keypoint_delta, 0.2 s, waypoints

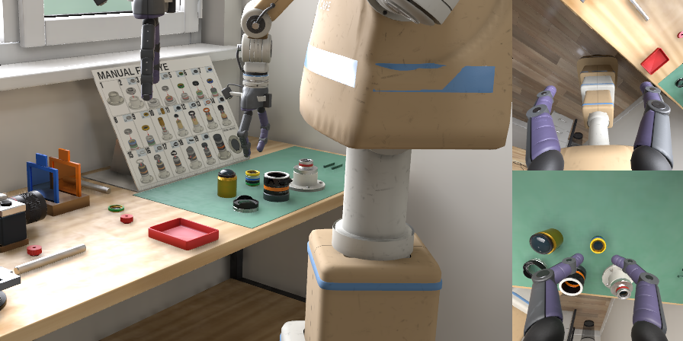R 8 454 1858, 0 100 0, 50 0 86, 42, tips 0 -30 146, 0 29 146. L -150 195 1186, 0 100 0, -5 0 100, 126, tips 0 75 146, 0 -74 147. Base. Camera 546, 1 26 96, 100 -3 0

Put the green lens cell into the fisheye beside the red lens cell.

R500500500491500484509500515t500487503i500513503 L500500500
